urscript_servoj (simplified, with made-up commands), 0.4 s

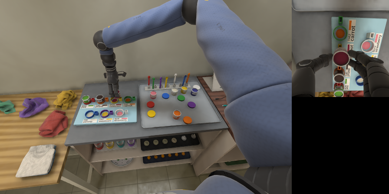R joints 104 15 -116 92 -68 13 0, 799 8 113, -1 0 -100, -97 25 1, 41, tips 0 -32 176, 15 31 178, -15 32 178. Torso joints 764. Base. Head -15 46. Camera 137 -24 720, 67 -18 -72, -26 -97 0
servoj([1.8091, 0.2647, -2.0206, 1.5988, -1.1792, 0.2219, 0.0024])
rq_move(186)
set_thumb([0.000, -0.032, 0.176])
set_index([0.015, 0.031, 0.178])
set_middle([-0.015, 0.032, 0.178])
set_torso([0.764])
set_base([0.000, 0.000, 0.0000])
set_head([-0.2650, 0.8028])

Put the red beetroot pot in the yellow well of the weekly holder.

servoj([1.7845, 0.2184, -2.0255, 1.5499, -1.1639, 0.2085, -0.0354])
rq_move(211)
set_thumb([0.000, -0.020, 0.173])
set_index([0.015, 0.024, 0.176])
set_middle([-0.015, 0.022, 0.175])
set_base([0.000, 0.000, -0.0001])
